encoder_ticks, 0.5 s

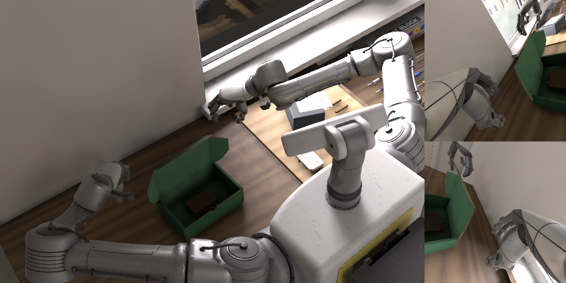R joints 60 64 -79 108 49 -28 36, 681 -186 972, 13 11 -98, 73 66 17, 54, tips 13 16 134, 26 86 135, 7 86 135, -11 44 72. L joints 81 66 -113 93 -27 2 122, 679 213 970, 13 -12 -98, -73 66 -18, 54, tips 13 -16 134, 26 -86 135, 7 -86 135, -11 -43 71. Torso joints 798. Base. Camera -392 584 2383, 55 -36 -75, -62 -78 -8
2732,2772,1153,3282,2603,1727,2458,54,13,16,134,26,86,135,7,86,135,-11,44,72,2969,2797,760,3112,1736,2072,3436,54,13,-16,134,26,-86,135,7,-86,135,-11,-43,71,798,0,0,2048

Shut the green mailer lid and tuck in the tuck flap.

2702,2668,1187,3285,2494,1637,2541,54,13,16,134,26,87,135,7,86,135,-11,44,72,3063,2686,630,3147,1711,1941,3583,55,13,-16,134,26,-87,135,7,-85,136,-11,-44,71,799,0,0,2048
